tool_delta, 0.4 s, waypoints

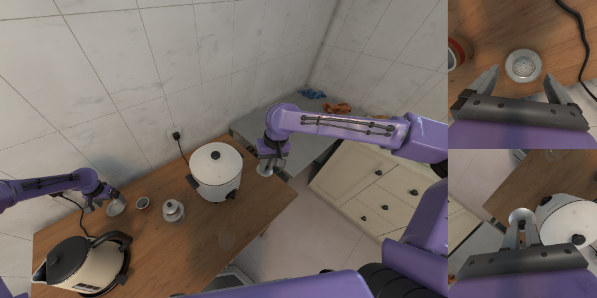R 151 457 332, 0 100 0, -99 0 -13, 16. L -525 713 305, 0 100 0, -99 0 -12, 94. Base. Camera 1520, 0 74 67, 100 0 0

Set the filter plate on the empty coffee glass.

R500500500500500500493 L500503542500500500500 B500500500
